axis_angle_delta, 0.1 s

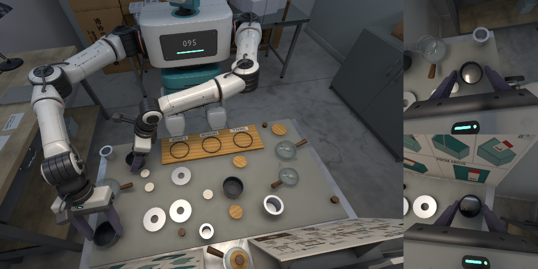R 667 -330 41, 34 1 -94, 3 -100 0, 73. L 420 -262 43, 1 -47 -88, -100 -3 0, 86. Base. Camera 815 -30 648, -61 5 -79, 13 99 -4

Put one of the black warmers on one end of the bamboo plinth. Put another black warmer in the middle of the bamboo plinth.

right position: 0.0 0.0 0.0; gripper: 6.3
left position: 0.0 0.0 0.0; gripper: 6.5
base: 0.0 0.0 0.0
